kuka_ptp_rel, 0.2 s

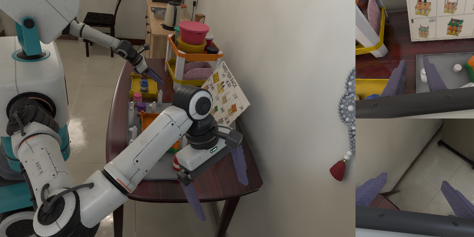R joints 122 85 -91 102 -102 105 -89, 427 -546 1110, 33 -26 -91, -94 -22 -27, 128. L joints 95 64 -108 99 -121 36 43, 639 325 926, 72 -13 -68, -19 -98 -1, 39. Torso joints 344. Base. Camera 94 -864 1626, 41 71 -58, 90 -42 12

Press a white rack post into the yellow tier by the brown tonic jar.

R: PTP_REL {A1 0.04, A2 0.01, A3 0.03, A4 0.09, A5 0.01, A6 0.07, A7 0.06}
L: PTP_REL {A1 -3.12, A2 -0.88, A3 1.25, A4 1.31, A5 -8.07, A6 -0.80, A7 7.83}
